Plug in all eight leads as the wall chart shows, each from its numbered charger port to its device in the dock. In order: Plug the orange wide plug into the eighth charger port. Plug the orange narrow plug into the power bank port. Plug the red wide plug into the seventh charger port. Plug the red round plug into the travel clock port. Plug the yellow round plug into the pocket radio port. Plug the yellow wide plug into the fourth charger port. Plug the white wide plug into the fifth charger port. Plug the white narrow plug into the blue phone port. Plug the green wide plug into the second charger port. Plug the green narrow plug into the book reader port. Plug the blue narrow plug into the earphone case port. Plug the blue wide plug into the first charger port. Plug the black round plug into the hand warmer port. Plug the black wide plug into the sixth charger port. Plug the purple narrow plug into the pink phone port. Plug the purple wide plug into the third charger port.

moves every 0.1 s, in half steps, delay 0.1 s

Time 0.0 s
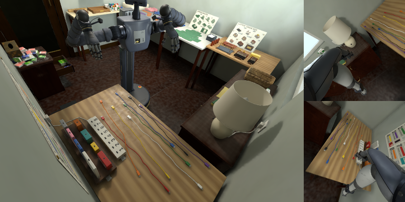C546 R423632477500600500559500419096t515488623i521606624m504606625r487607622l472604602e364640530 L543614492500600500441500581096t515512623i521394624m504394625r487393622l472396602e571593575

hold
R500496500 L500496500
R500490500e500490500 L500490500e500490500
R500478500e500478502 L500480500e502478500
R500468502e500468502 L500468502e502468500
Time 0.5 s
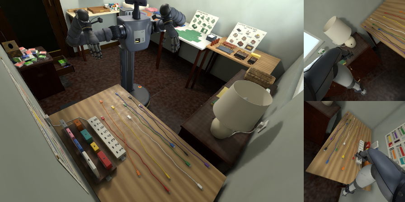C546 R423630477500600500559500419096t515488623i521606624m504606625r487607622l472604602e365640530 L543612492500600500441500581096t515512623i521394624m504394625r487393622l472396602e571593575

R500460502e500460500 L500460502e500460500
R500452502e502454498 L500452502e498454500
R502444500e504448494 L500444500e496450500
R500446500e502450494 L500446500e496450500
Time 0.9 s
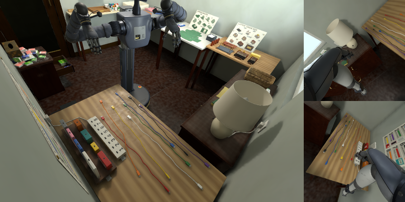C546 R423621477500600500559500419096t515488623i521606624m504606625r487607622l472604602e365631530 L543603492500600500441500581096t515512623i521394624m504394625r487393622l472396602e571584575

R500452500e500454498 L500452500e498454500
R500458502e500458500 L502456502e500458500
R500460502e500460500 L500460502e502460500
R500460500e500458500 L500460500e502458500
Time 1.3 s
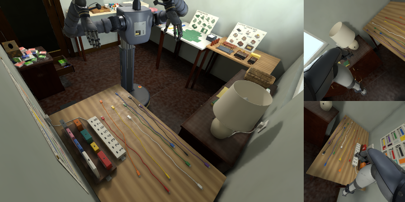C546 R423611477500600500559500419096t515488623i521606624m504606625r487607622l472604602e365621529 L543593492500600500441500581096t515512623i521394624m504394625r487393622l472396602e570574575

R500456500e500456502 L500456500e500456500
R500454500e500454500 L502454500e500456500
R500454500e500456500 L500454502e500456500
R502456500e500456500 L500456500e500456500
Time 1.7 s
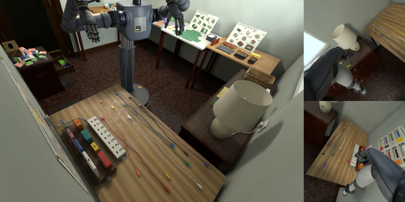C546 R423601477500600500559500419096t515488623i521606624m504606625r487607622l472604602e365612529 L543583492500600500441500581096t515512623i521394624m504394625r487393622l472396602e571565575

R502456502e500456500 L500456500e500456500
R500456502e500456500 L500458500e500456500
R500458500e500458502 L500458502e502456500
R500456500e500456500 L500454502e500454500
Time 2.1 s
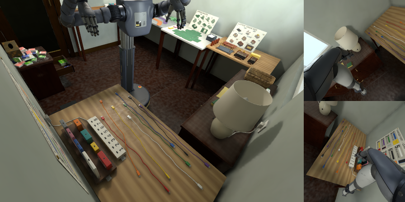C546 R423592477500600500559500419096t515488623i521606624m504606625r487607622l472604602e365603529 L543574492500600500441500581096t515512623i521394624m504394625r487393622l472396602e571556575

R500454500e500454500 L502454500e500456500
R500454502e500456500 L500456500e500456500
R500456502e500456500 L500456500e500456500
R500460500e498458502 L500458500e502456500
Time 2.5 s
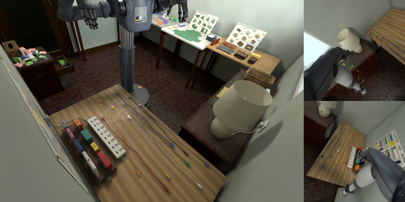C546 R423582477500600500559500419096t515488623i521606624m504606625r487607622l472604602e365593529 L543564492500600500441500581096t515512623i521394624m504394625r487393622l472396602e571546575

R500466500e497460508 L500466500e504460500
R500476500e497470508 L500478502e506470500
R500486500e498482504 L502488502
Re500494500
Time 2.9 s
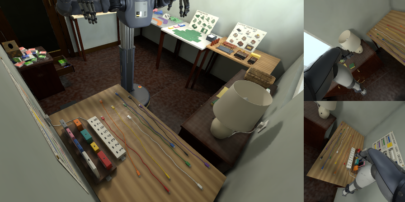C546 R423576477500600500559500419096t515488623i521606624m504606625r487607622l472604602e364585530 L543558492500600500441500581096t515512623i521394624m504394625r487393622l472396602e571538575

hold
hold
hold
R500498502
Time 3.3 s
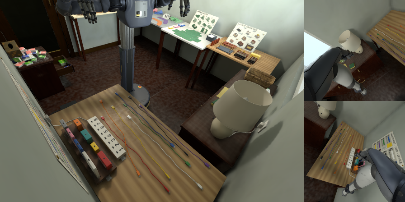C546 R423576477500600500559500419096t515488623i521606624m504606625r487607622l472604602e364584530 L543558492500600500441500581096t515512623i521394624m504394625r487393622l472396602e571537575

B502500500
B508500499
B517500499
B526500498
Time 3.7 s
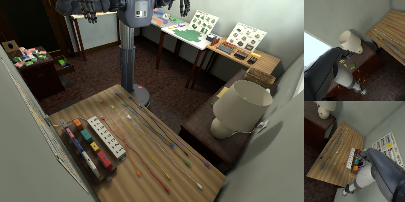C546 R423575477500600500559500419096t515488623i521606624m504606625r487607622l472604602e365584529 L543557491500600500441500581096t515512623i521394624m504394625r487393622l472396602e572537574

B534500498
B542500497
B549500496
B556500496
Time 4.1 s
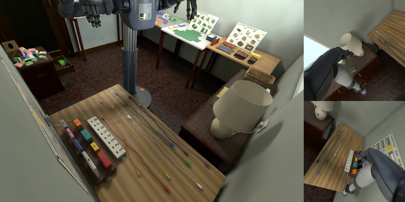C546 R432576464500600500558500419096t515488623i521606624m504606625r487607622l472604602e373584519 L552558477500600500442500581096t515512623i521394624m504394625r487393622l472396602e580537562

B561500495
B565500495
B569500495
B571500495
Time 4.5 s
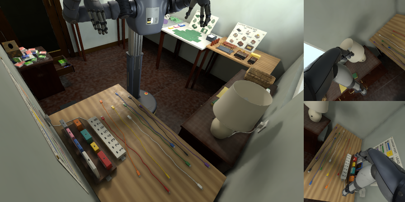C546 R445576443500600500557500418096t515488623i521606624m504606625r487607622l472604602e386584500 L566558455500600500443500582096t515512623i521394624m504394625r487393622l472396602e594537540

B572499494
L500500500 B571499494
B570500496
B567500498
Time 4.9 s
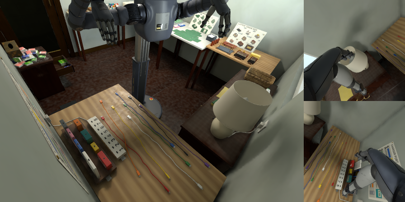C546 R461576418500600500556500417096t515488623i521606624m504606625r487607622l472604602e402584477 L581558428500600500444500583096t515512623i521394624m504394625r487393622l472396602e611537514

B564500496
B559500495
B553500496
B546500496
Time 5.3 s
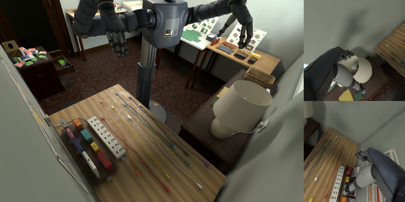C546 R474576396499600500555500417096t515488623i521606624m504606625r487607622l472604602e417584455 L595558405500600500445500583096t515512623i521394624m504394625r487393622l472396602e625537490

B539500497
B531500498
B522500498
R498498506 B513500499
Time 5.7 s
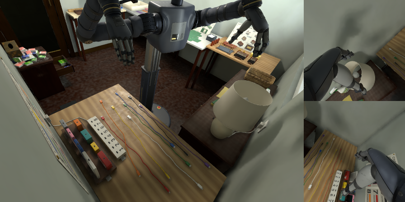C546 R482576384499600500554500416096t515488623i521606624m504606625r487607622l472604602e425584441 L602558392500600500445500584096t515512623i521394624m504394625r487393622l472396602e634537475

B505500499
B502500496
B503500489
B506500480
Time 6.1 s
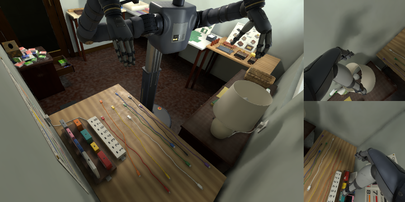C546 R481576383500600500554500416096t515488623i521606624m504606625r487607622l472604602e427584439 L602558390500600500446500584096t515512623i521394624m504394625r487393622l472396602e636537471

R500502496 B508500471
L499502492 B510499464
B513499457
B515499451
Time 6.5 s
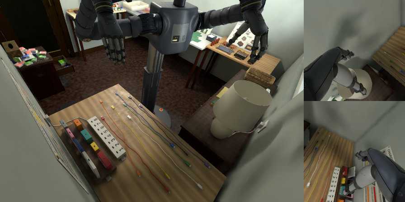C546 R471576385499600500546500411096t515488623i521606624m504606625r487607622l472604602e422585446 L592558381500600500454500589096t515512623i521394624m504394625r487393622l472396602e634537461

B517499445
R498498502 B518499438
B520499433
L498502498 B521498428
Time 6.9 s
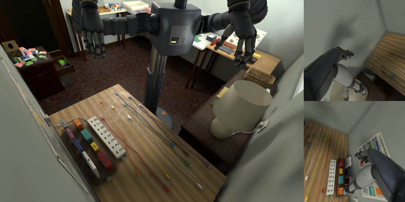C546 R453575393500600500530500405096t515488623i521606624m504606625r487607622l472604602e416585459 L571558368500600500470500595096t515512623i521394624m504394625r487393622l472396602e626537440

B523498424
B524498422
B524498420
R500500502 B525498417
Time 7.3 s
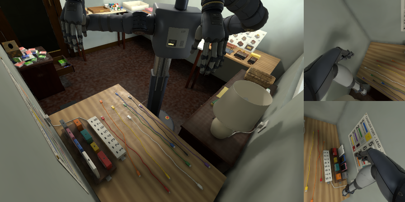C546 R431576407500600500508500400096t515488623i521606624m504606625r487607622l472604602e410585480 L541558356500600500492500600096t515512623i521394624m504394625r487393622l472396602e611537414

B525498416
B525498415
B525498415
B526498416
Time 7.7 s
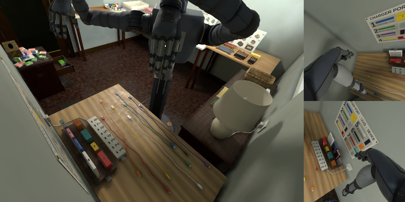C546 R412576428500600500482500402096t515488623i521606624m504606625r487607622l472604602e410585504 L505558351500600500518500598096t515512623i521394624m504394625r487393622l472396602e588537390

B525498418
R500500500 B524498421
B522498424
L502498502 B521498428
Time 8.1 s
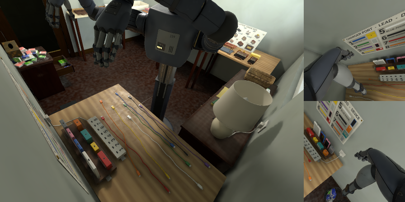C546 R398576452500600500459500409096t515488623i521606624m504606625r487607622l472604602e415585526 L470558355500600500541500591096t515512623i521394624m504394625r487393622l472396602e560537373

B520498432
B519498438
B517498444
R502500498 L502500498 B515499450
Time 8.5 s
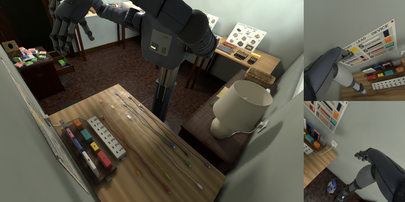C546 R392576474500600500442500419096t515488623i521606624m504606625r487607622l472604602e423585544 L443558364500600500558500582096t515512623i521394624m504394625r487393622l472396602e534537364

B513499456
B511499463
R502498500 L504498500 B509499470
R502498498 B507499477
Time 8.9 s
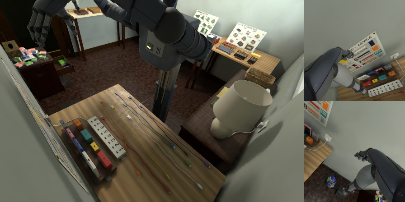C546 R390576487500600500432500426096t515488623i521606624m504606625r487607622l472604602e431585554 L428558372500600500567500574096t515512623i521394624m504394625r487393622l472396602e517537361

B504499484
R502500496 L504500498
hold
R504498500
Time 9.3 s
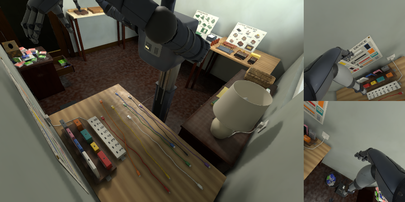C546 R390576491500600500430500429096t515488623i521606624m504606625r487607622l472604602e433585557 L424558375500600500570500571096t515512623i521394624m504394625r487393622l472396602e511537360

hold
hold
hold
hold
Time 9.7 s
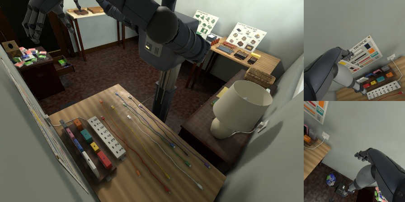C546 R391576491500600500430500429096t515488623i521606624m504606625r487607622l472604602e433584557 L424558375500600500570500571096t515512623i521394624m504394625r487393622l472396602e511537360

hold
hold
B500500500
L498502502504500502500
L495508508508500503500
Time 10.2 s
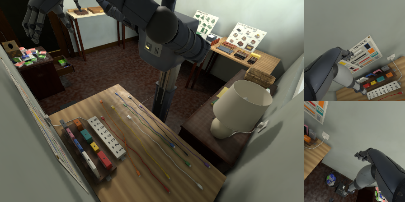C546 R391576491500600500430500429096t515488623i521606624m504606625r487607622l472604602e433584557 L424558375500600500570500571096t515512623i521394624m504394625r487393622l472396602e511537360

L491516515516500507500
L487522523525502510500e505516484
L486526529533500512500e507520480
L484528537543498513500e505528478
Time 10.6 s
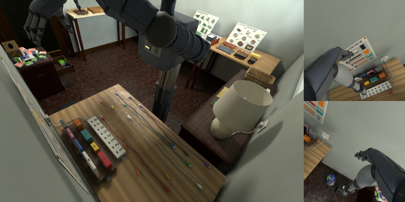C546 R390576491500600500430500429096t515488623i521606624m504606625r487607622l472604602e433584557 L422561379495599512571495571096t515512623i521394624m504394625r487393622l472396602e511540358

L483528545551498515500e510536471
L483526551561496516500e512544467
L488518557571492515500e514548465
L492508559579488513500e516554465
